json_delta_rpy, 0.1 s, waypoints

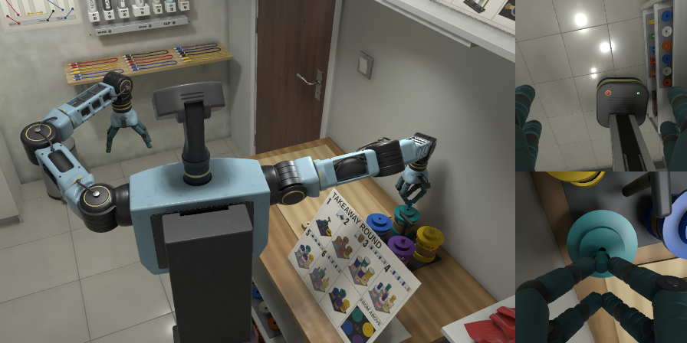R 251 -745 159, 0 0 -100, 4 100 0, 8, tips 19 -12 131, 19 13 131, -19 6 130, -19 -6 130. L 524 181 330, 0 0 -100, 0 -100 0, 112, tips 19 66 131, 19 -66 131, -19 -66 131, -19 66 131. Base. Camera -824 67 1207, 77 -19 -61, -23 -97 2

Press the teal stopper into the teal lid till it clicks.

{"right": {"position": {"x": 0.1, "y": 0.5, "z": -18.2}, "grip": 0.00, "thumb": {"thumb_x": -0.1, "thumb_y": 6.6, "thumb_z": -2.7}, "index": {"index_x": 0.0, "index_y": -10.9, "index_z": -4.6}, "middle": {"middle_x": 0.0, "middle_y": -7.2, "middle_z": -3.5}, "ring": {"ring_x": 0.0, "ring_y": 7.7, "ring_z": -3.7}}, "left": {"position": {"x": 0.1, "y": -0.4, "z": 0.0}, "rotation": {"roll": -0.1, "pitch": -0.1, "yaw": 0.0}}, "base": {"forward": -0.8, "left": -0.2, "turn_left": 0.0}}
